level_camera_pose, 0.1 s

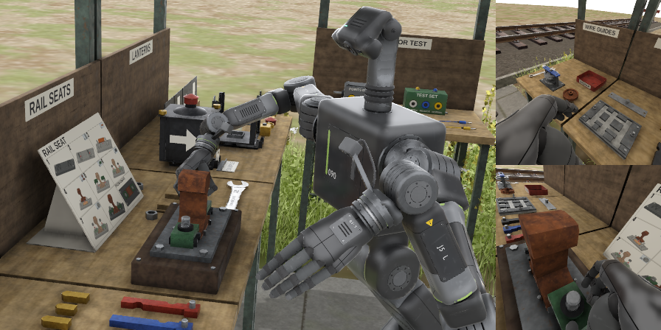R -94 670 1726, 27 88 -39, -84 1 -54, 34, tips 15 12 110, 15 80 110, 6 43 74, -10 40 66, -21 39 59. L 91 474 957, -51 77 39, 60 0 80, 96, tips 15 12 123, 21 -106 124, 4 -106 125, -13 -107 122, -28 -104 102. Base. Camera 794, 2 31 95, 100 -6 0
R477668681527588461416501446034t500500500i500500500m500500500r500500500l500500500 L523618489449577539560500580096t500500500i500500500m500500500r500500500l500500500 B500500500

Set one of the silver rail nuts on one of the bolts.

R473662687525589461414502449032t500502499i500499499l500500501
